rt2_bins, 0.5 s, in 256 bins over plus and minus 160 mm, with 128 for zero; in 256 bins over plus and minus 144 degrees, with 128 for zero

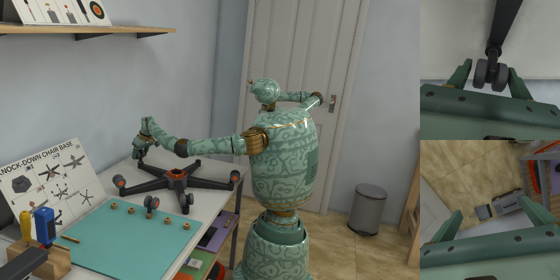R 328 -429 161, 0 -1 -100, 0 100 -1, 110. L 744 291 72, 34 -4 -94, 13 99 0, 66. Base. Camera -478 1608 791, 48 -81 -32, -85 -53 7

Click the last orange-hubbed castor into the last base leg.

0 128 128 128 128 128 128 0 126 130 160 128 128 128 103 128 128 128
